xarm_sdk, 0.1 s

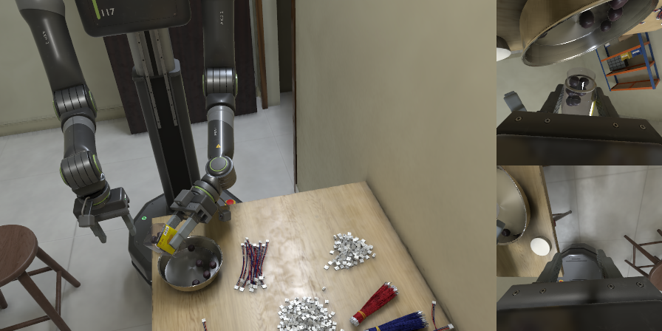R 559 -117 824, -4 10 -99, 0 -99 -10, 62. L 643 8 856, 69 -69 -24, 71 55 44, 54. Camera 1336 126 1583, -78 9 -62, 17 98 -8
right.set_servo_cartesian([559.4, -116.6, 823.7, -174.2, 2.4, 0.3])
right.set_gripper_position(476)
left.set_servo_cartesian([642.8, 8.0, 855.8, 118.8, 59.9, 70.5])
left.set_gripper_position(414)

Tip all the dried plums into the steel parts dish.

left.set_servo_cartesian([643.2, 7.6, 856.7, 154.8, 74.5, 108.8])
left.set_gripper_position(336)
